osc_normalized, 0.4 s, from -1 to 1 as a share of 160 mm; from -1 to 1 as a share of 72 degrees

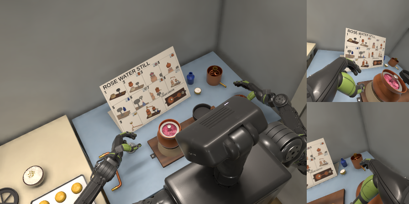R 436 -454 107, 48 67 -57, 85 -52 10, 96, tips 15 -22 117, 21 116 118, 4 116 119, -13 117 115, -28 114 95. L 441 100 176, 1 -81 -58, -100 0 -1, 32, tips 15 -23 124, 23 -70 125, 6 -70 125, -10 -40 66, -21 -39 59. Base. Camera -158 243 1274, 54 -23 -81, -49 -87 -9

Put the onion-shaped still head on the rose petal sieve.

[-0.130, -0.210, -0.172, -0.047, 0.018, -0.061, -1.00, 0.000, 0.000, 0.000, 0.000, 0.000, 0.000, 0.000, 0.000, 0.000, 0.000, 0.000, 0.000, 0.000, 0.000, 0.000, -0.002, -0.002, 0.001, 0.000, 0.000, 0.000, 0.33, 0.000, 0.000, 0.000, 0.000, 0.000, 0.000, 0.000, 0.000, 0.000, 0.000, 0.000, 0.000, 0.000, 0.000, 0.000, 0.000, 0.000, 0.000]
